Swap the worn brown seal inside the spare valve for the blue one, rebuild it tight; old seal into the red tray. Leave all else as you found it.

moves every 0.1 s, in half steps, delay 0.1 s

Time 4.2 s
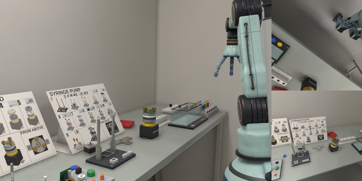C507 R625523613500600500465500406142t500418647i571541647m429541647e607456528

hold
B504497496
B512491486
B523482473
B532474463
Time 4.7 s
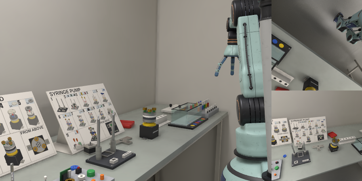C507 R626522616500600500461500408142t500418647i571541647m429541647e604456533

B537470458
B537471458
B531475464
B522482474
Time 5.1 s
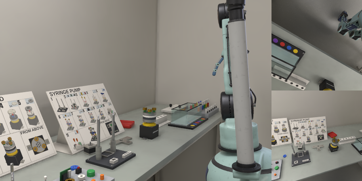C507 R629523632500600500450500413142t500418647i571541647m429541647e598456551

B511491487
hold
hold
hold
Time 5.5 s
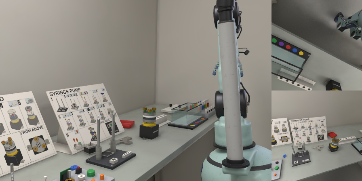C507 R630523634500600500448500414142t500418647i571541647m429541647e597456554

hold
hold
hold
hold
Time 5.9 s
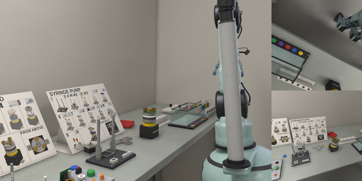C507 R630523634500600500448500414142t500418647i571541647m429541647e597456554

R478502493500514500500t500508500i493496500m507496500
R450506488500530500500t500512500i490494500m510494500
R423508480502544500500t500511500i490495500m510495500
R405510474500556500500t500508499i491495499m509495499
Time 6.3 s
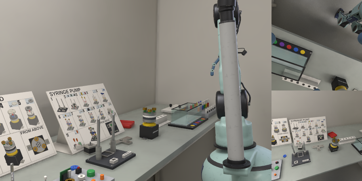C507 R620524632500600500432500427125t500429647i561535647m439535647e593455548

R399510474500560500500t500506500i491495500m509495500
R397510474500562502500t500505500i491494500m509494500
R397510474500562502500t500506500i490494500m510494500
R397510474500562502500t500507500i490494500m510494500
